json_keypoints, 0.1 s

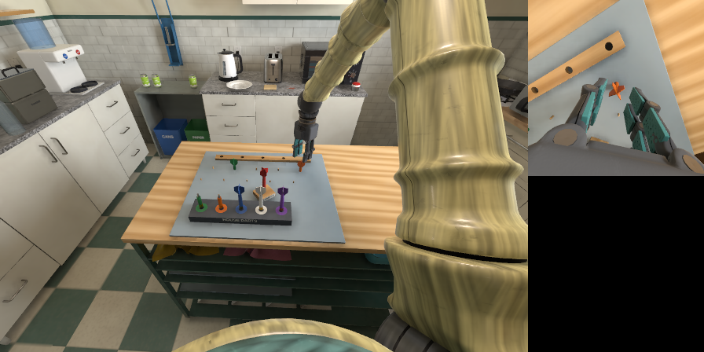R 761 -474 102, -1 0 -100, -94 -34 1, 40. Base. Head -23 41. Camera 128 -33 635, 70 -29 -66, -38 -92 0
{"arm": {"points": [762.3, -474.0, 222.3, 789.8, -463.5, 102.1, 733.0, -484.4, 102.5]}, "base": [0.0, 0.0, 0.000], "head": [-0.393, 0.716]}

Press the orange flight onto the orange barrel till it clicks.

{"arm": {"points": [761.6, -474.2, 209.9, 786.3, -464.9, 89.7, 735.0, -483.2, 90.1]}}
